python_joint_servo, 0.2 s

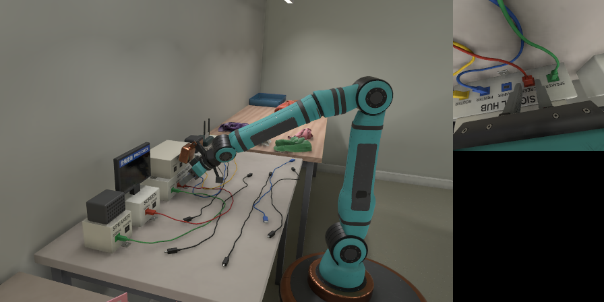R joints -32 -5 123 -30 19 37, 639 317 54, 67 23 -70, -33 95 0, 27. Camera -219 1264 602, 54 -78 -31, -81 -58 4
arm.servo_j([-0.556, -0.080, 2.150, -0.516, 0.331, 0.648])
arm.gripper.move(0.027)

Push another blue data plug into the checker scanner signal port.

arm.servo_j([-0.593, -0.144, 2.159, -0.618, 0.439, 0.821])
